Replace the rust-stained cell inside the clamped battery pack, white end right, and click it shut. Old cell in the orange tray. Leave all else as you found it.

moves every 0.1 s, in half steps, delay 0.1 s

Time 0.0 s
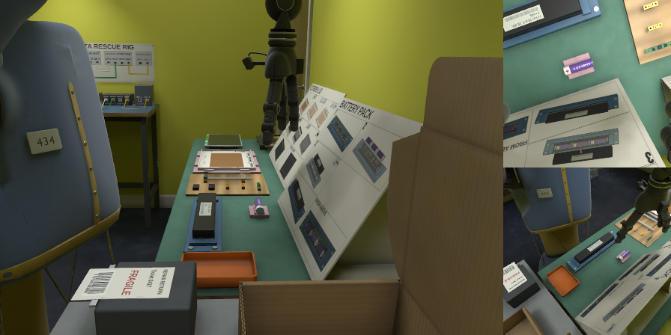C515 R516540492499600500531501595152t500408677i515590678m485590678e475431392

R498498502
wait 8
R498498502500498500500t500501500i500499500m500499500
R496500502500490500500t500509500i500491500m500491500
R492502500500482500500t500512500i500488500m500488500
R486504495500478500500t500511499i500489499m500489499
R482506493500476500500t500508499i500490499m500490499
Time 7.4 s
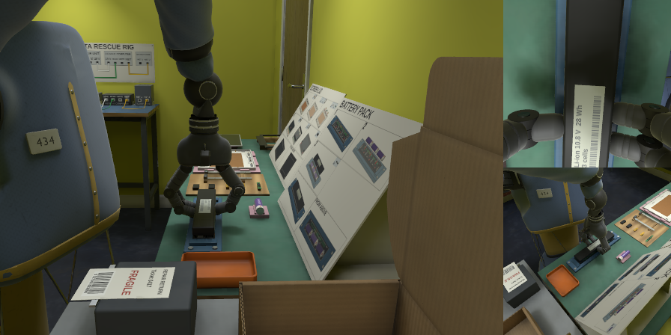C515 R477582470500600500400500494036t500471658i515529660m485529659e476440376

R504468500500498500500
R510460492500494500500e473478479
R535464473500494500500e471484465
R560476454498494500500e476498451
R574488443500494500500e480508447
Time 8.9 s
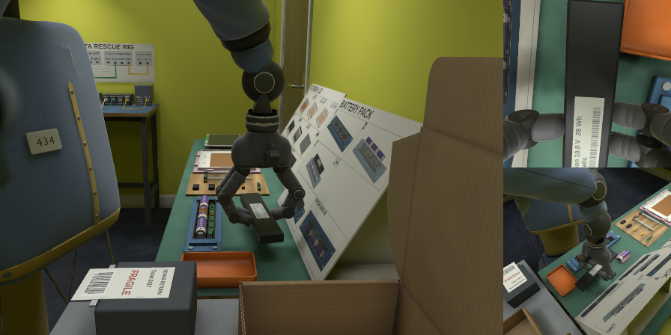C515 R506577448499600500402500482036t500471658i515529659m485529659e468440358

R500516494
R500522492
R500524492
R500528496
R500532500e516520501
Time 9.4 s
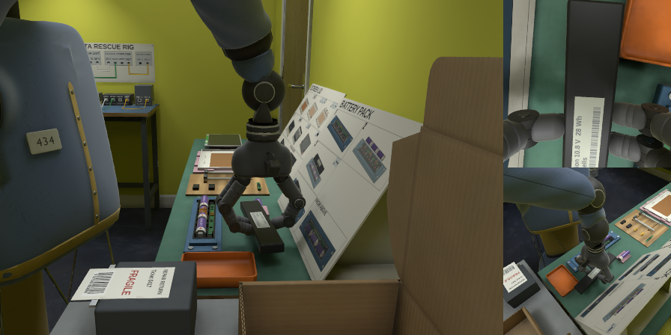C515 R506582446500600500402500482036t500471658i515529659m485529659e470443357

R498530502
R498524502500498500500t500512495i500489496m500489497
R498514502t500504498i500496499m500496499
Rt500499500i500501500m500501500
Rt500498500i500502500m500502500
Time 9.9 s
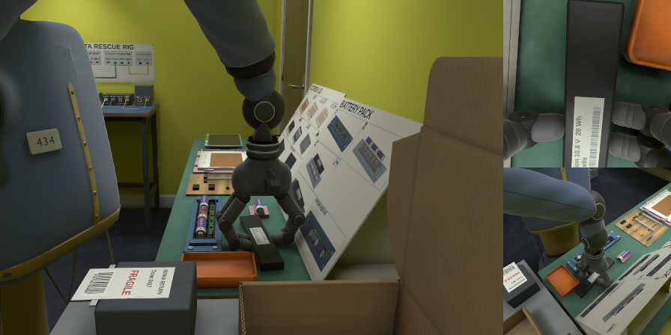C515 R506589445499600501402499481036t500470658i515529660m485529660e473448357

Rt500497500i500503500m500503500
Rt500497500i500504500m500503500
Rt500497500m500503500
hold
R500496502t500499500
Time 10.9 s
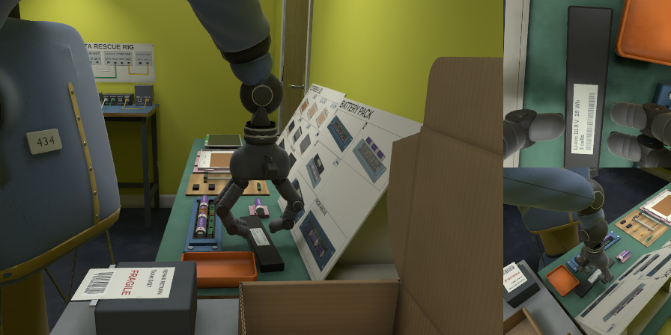C515 R504580447500600501402500482034t500471659i515527660m485527660e470444356

R434466557500506500500t500506497i500497498m500497498
R425486563500508502500t500501500i500497500m500497500e508486538
R423496565500508502500t500502501
R423500563500506502500t500499501i500500501m500500501
R432500557500506502500t500507497i500495498m500495498
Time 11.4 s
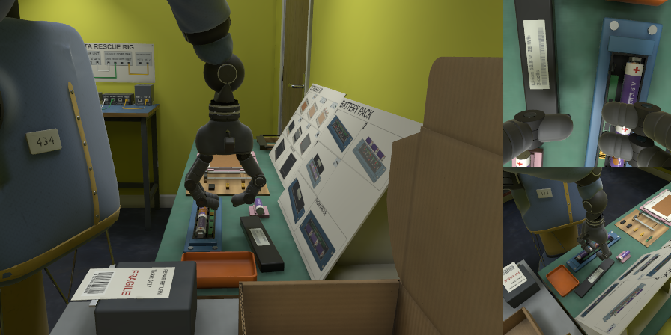C515 R484574463500600500401500489024t500476659i515522660m485522660e470436368

R446500546500506502500t500502500i500499500m500499500e515496535
R463500532502506502500t500502499i500497499m500497499e507496522
R479500517t500498502i500501501m500501501e504502506
Ri500501501m500501501e502506496
R500500502500500500500
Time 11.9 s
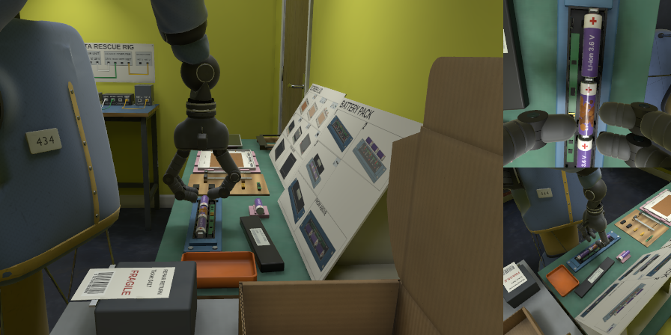C515 R476575470500600500400500493020t500478658i515520659m485520660e471434375

R500498502
R498500502
R500510502
R500524504
R500528504
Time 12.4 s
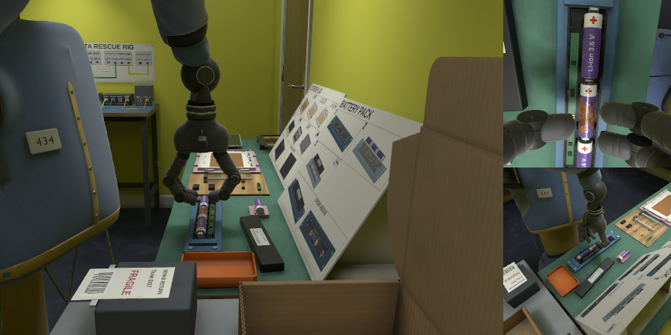C515 R476577470500600500400500493020t500478659i515521660m485521660e472435375

R498524502
R498520502
R498516502t500505500i500496500m500496500
R500508502i500495500m500495500
R500502502t500505500m500495500
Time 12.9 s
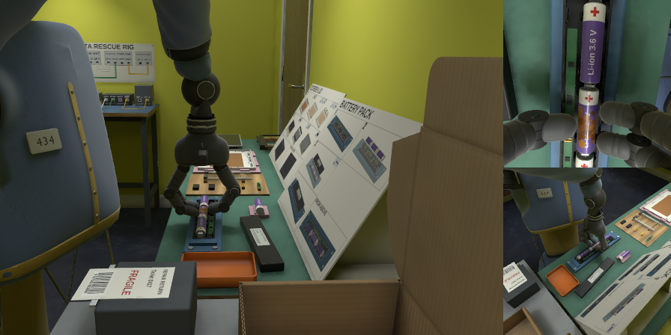C515 R476583470500600500400500493016t500480659i515519660m485519660e477440377

R500500502t500504500i500495500m500499500
Rt500498500i500495500
Rt500499499i500499500
Rt500505496i500495497m500494497
Rt500512493i500490495m500489495
Rt500516491i500486493m500485493
R500496502
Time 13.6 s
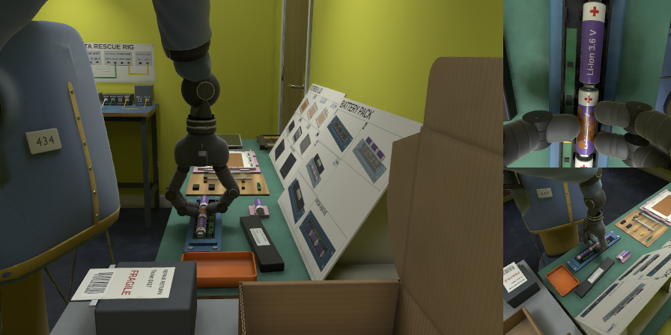C515 R476583470500600500400500493012t500483658i515516660m485518660e477440377

R500494502t500516490i500486492
R500490502t500517489i500485491
R500482502
R500470500i500484491m500486493
R500460496
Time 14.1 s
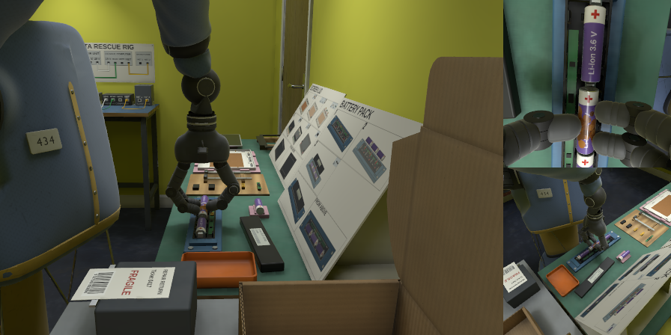C515 R476580470500600500400500493010t500483659i515516661m485516660e476439376

R507464470e466480459
R515476439e459490432
R519486417e456502412
R522494409e456510410
R522498409e455514416
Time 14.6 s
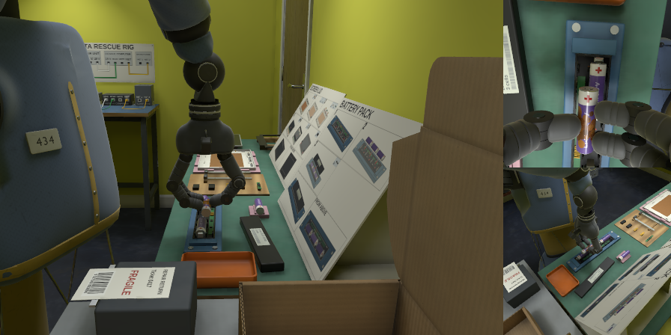C515 R480574453500600501400500493010t500483659i515516661m485516660e464436357

R522498409e453516418
R522498409e451516422
R522498407e449516426
R522502413e455516434
R519504421
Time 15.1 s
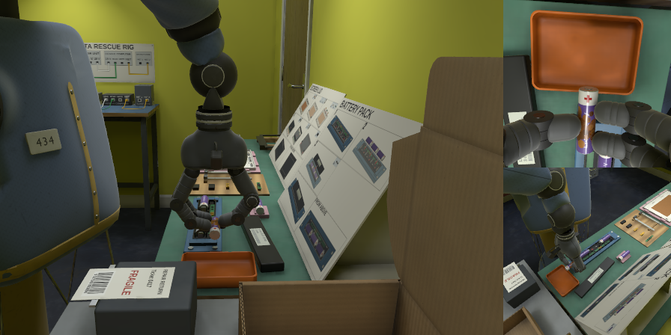C515 R486574430499600501400499493010t500483659i515516661m485516660e453439339

R515506439
R510506456
R507504478
R502500494
hold
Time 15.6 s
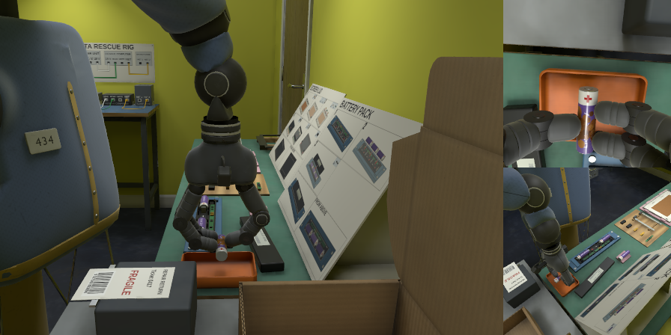C515 R489576417499600501400499493010t500483659i515516661m485516660e445443328

hold
R494508506
R490518508
R492526506
R496530504t500518488m500487494e516518499
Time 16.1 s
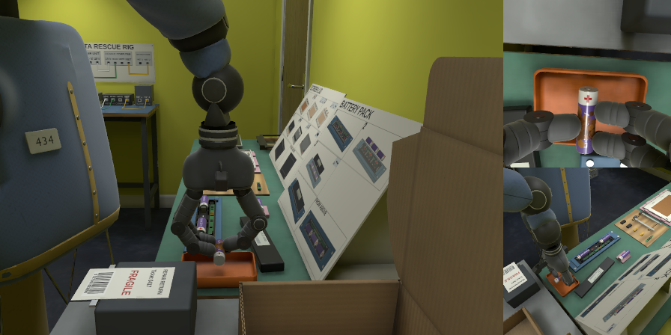C515 R488580417499600501400500493010t500483659i515516661m485516660e448445328

R498530502e514518499
R498524502t500514491i500488494m500490496
R498514502t500505497i500496498m500497498
R500504502t500499500i500501500m500501500
Rt500497500i500502500m500502500
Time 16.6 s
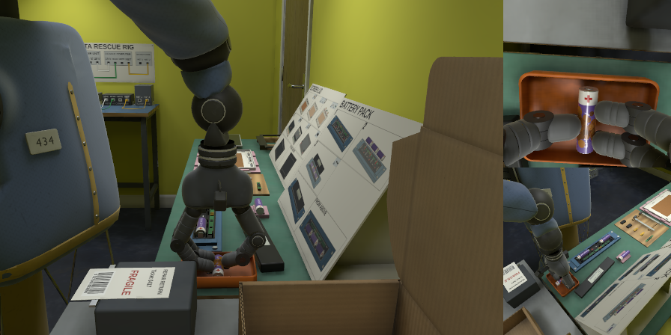C515 R488586417499600501400499493010t500483659i515516661m485516660e451448329

Rt500496500i500504500m500504500
Rt500494500i500506500m500505500
Rt500496500i500504500
Rt500498500i500502499
hold
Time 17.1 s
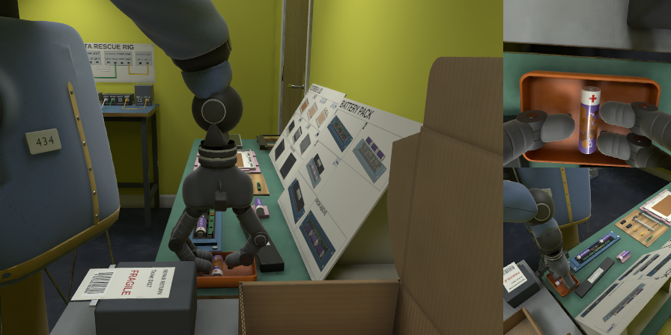C515 R488586417500600501400500493021t500477659i515521661m485521660e451448329

R498486502t500501500
R498468504
R501452518
R508444538e495466528
R515456565e522466551
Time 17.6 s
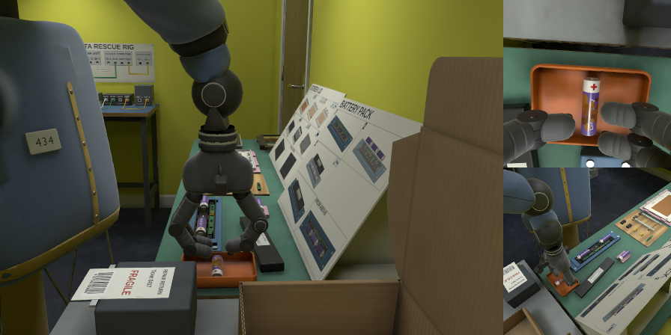C515 R488578420500600501400500493021t500478659i515521660m485521660e448445329

R520478587e549480566
R524492599e563492575
R524498601e561498579
R522498599e557500576
R522496599e555502578
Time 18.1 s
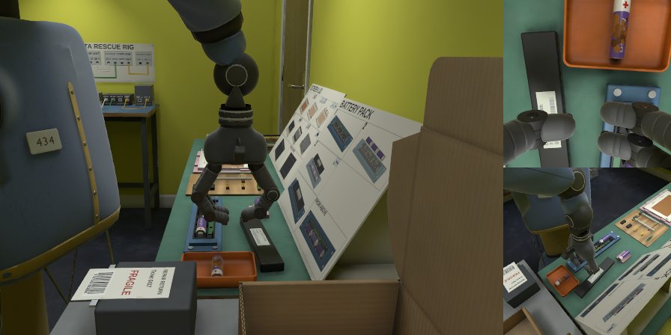C515 R495574446499600500400499493021t500478659i515521660m485521660e464438354

R524496597e551504578
R524498601e549506580
R522500599e545508582
R522498599e541508582
R522500597e537510580
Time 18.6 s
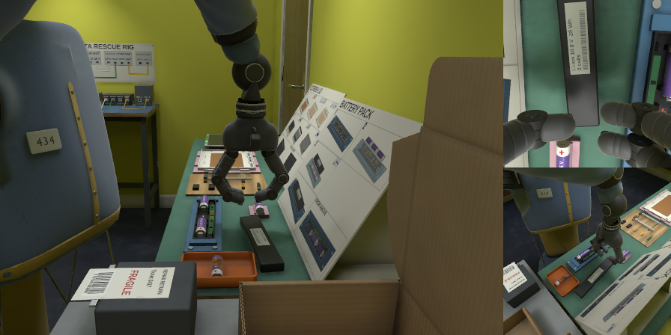C515 R502574472499600500400499494021t500478659i515521660m485521660e476439378

R520504589
R515506571
R512508553
R507506530
hold
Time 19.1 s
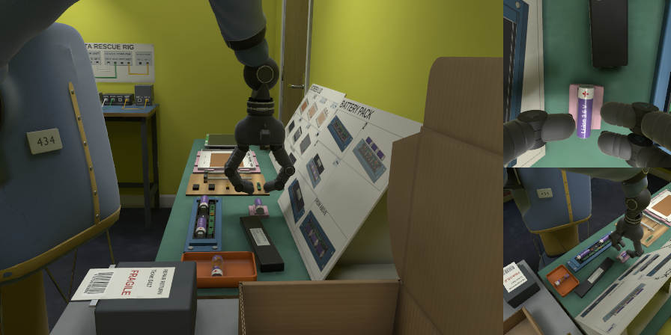C515 R506576489499600500400499493021t500478659i515521660m485521660e483442393

hold
hold
hold
R500514502
R502530504
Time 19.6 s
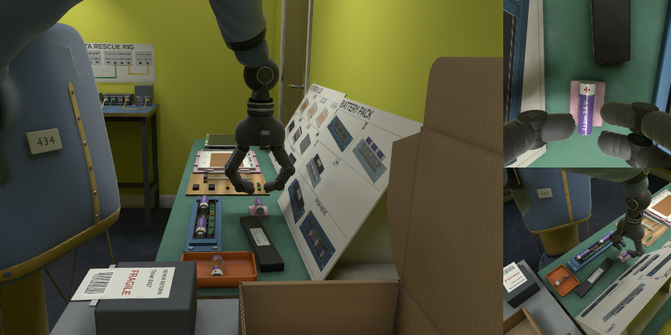C515 R506577489500600500400500493021t500478659i515521660m485521660e484443393

R502532504
R500524502e510512508
R498520502
R498516502t500504500i500496500m500496500
R498510502t500505500i500495500m500495500
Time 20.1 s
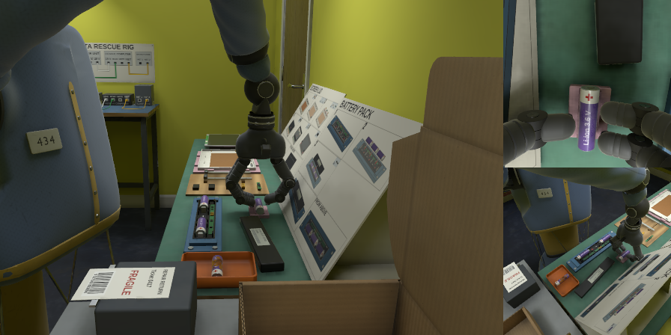C515 R507584490500600500400500493021t500478659i515521660m485521660e486446395

R498502502i500495500m500495500
R498500502t500504500i500495500m500495500
Rt500503500i500499500m500495500
Rt500501498i500498499m500498499
Rt500502497m500498498
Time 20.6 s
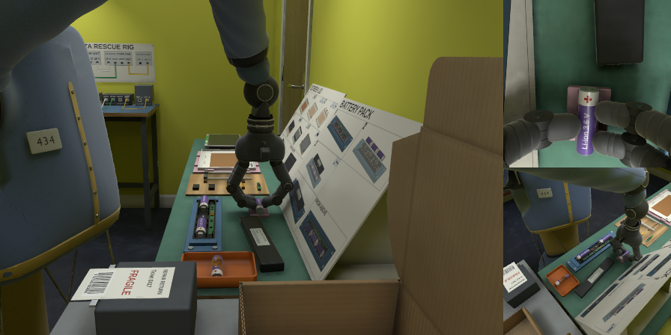C515 R506585489500600500400500493011t500483659i515516660m485516661e487447395

R500498502t500504497i500495498m500495497
R500484502t500505498
R498468500
R484454491t500506497i500495498m500495498
R467450483t500507496
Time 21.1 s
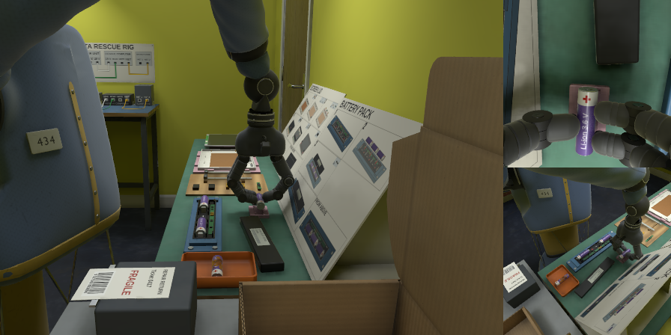C515 R506581489500600500400500494011t500482659i515515660m485515660e485445394

R445460470i500495498m500494498
R430478457e470478453
R424492453t500508495i500494497m500493497e472484451
R424498453
R428502457t500510495i500493497
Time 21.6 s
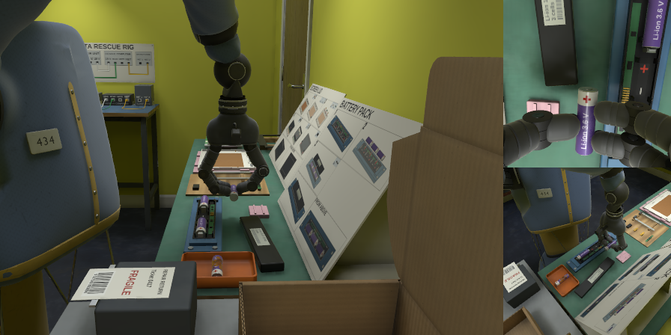C515 R488574477501600501400501493011t500482659i515515660m485515661e476437380

R437506463
R449508472t500510494i500492496m500492496
R467508481
R482504491t500511493i500491495m500491495
hold
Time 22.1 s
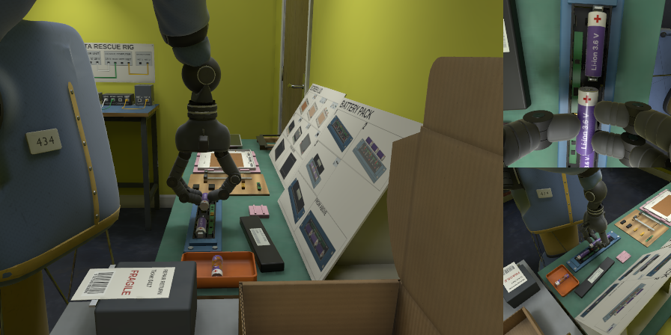C515 R476576470500600500400500493010t500482659i515515660m485515661e474438373

hold
Rt500512492i500490495m500490494
R498500502
R498510504t500513492i500489495m500489494e504502504
R496518504
R496522504t500514491i500488494m500488494
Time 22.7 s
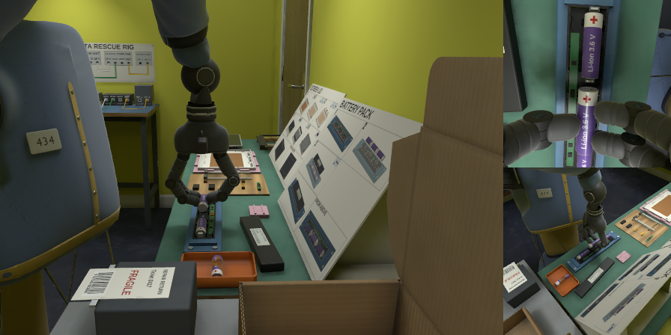C515 R476577470500600500400500493010t500482659i515515660m485515661e474438374

R498524502
R500522502t500515490i500488493m500487493
R500516502
hold
R498504502t500517489i500487493m500486492
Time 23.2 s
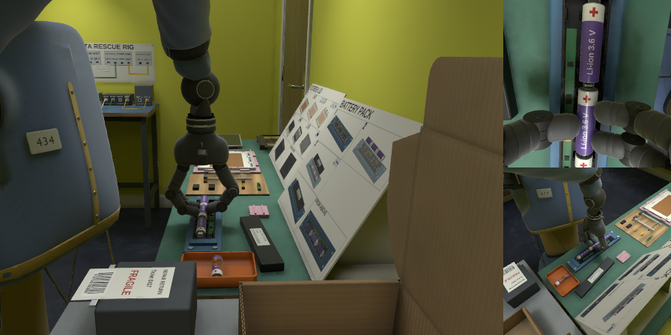C515 R476583470500600500400500493010t500482659i515515660m485515661e478442376

hold
hold
R500502502t500509495i500493497m500493497
R500500502t500500499i500499500m500499500
Rt500498500i500501500m500501500
R500498502t500497500i500503500m500503500
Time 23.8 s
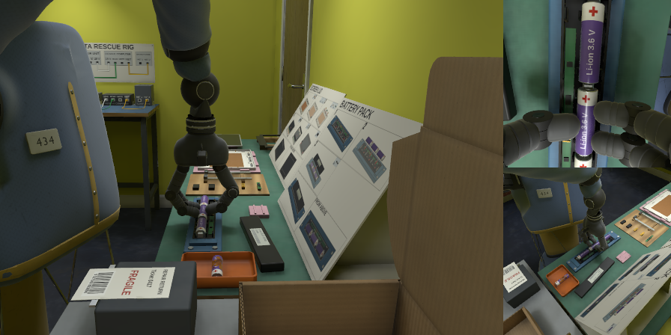C515 R476583470500600500400500493010t500482660i515515660m485515660e478442376

R502484502t500496500i500504500m500504500
R502474502t500506499i500499500m500499500
R500480500t500507497i500495498m500495498
R498492502t500505499i500497500m500497500
Rt500503498i500497499m500497499
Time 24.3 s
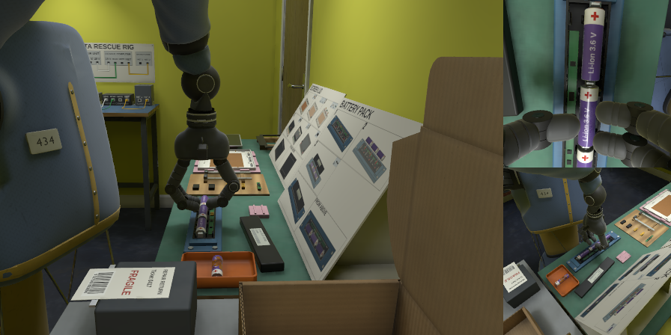C515 R476579470500600500400500493007t500485658i515515659m485514659e476440374

Rt500508496i500494497m500494497
Rt500499500i500499500m500499500
Rt500503499i500496499m500496499
Rt500497503i500502502m500502502
R500500502
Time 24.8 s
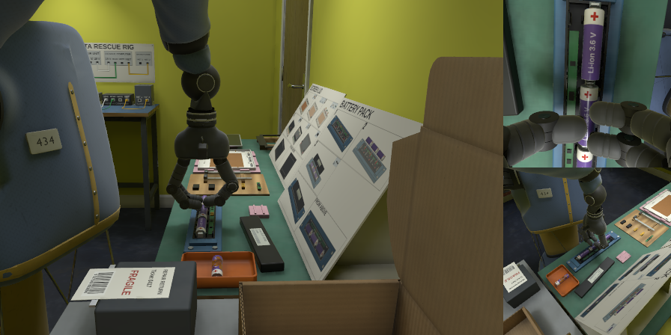C515 R476579470500600500400500493000t500488656i515511658m485510658e476440375

R500508502
R498516502
R498518502
R500514502
R500514502m500500501
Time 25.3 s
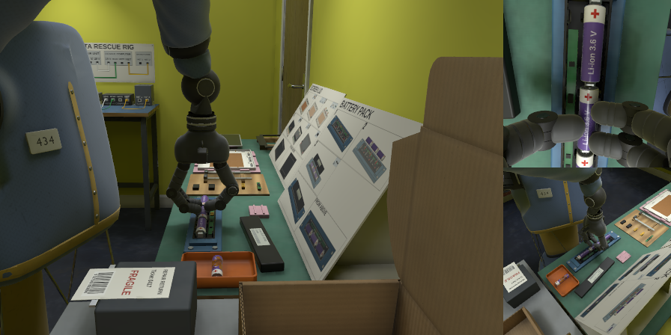C515 R476582470500600500400500493004t500486657i515513658m485512659e478442375

Ri500500502m500500502
Ri500500503
Rt500499502
R500510502m500500503
R500498502t500499503i500500504e496496498
R502482498t500494503i500507504m500507504e484486491
R516466489500498500500t500486502i500517503m500517502
R533456475500494500500t500480499i500520499m500520499
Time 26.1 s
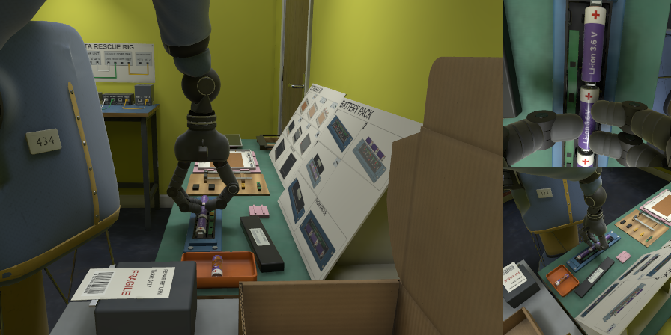C515 R476580470500600500400500493007t500484660i515514662m485514661e476440375

R554468460500494500500i500516498m500516498
R568486449500494500500t500491498e480504451
R572498445498492500500e484508457
R572500447498492498500e488510463
R566508453498494498500e495516468
